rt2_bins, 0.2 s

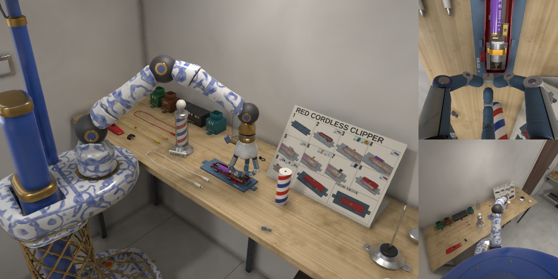R 473 -372 61, -1 -3 -100, 92 -38 1, 16, tips 0 -18 133, 14 10 133, -10 6 131. Base. Camera -342 -1126 872, 55 65 -52, 77 -64 1

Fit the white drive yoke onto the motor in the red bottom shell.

0 137 130 119 134 129 128 254 128 128 128 128 128 128 128 128 128 128 128 128
